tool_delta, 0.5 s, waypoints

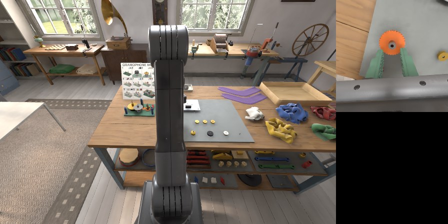R 53 571 648, 0 100 0, 91 0 41, 28. Base. Head 3 41. Camera 679, 0 66 75, 100 0 0

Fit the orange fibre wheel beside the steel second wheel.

R501500543 B500500500 E499500
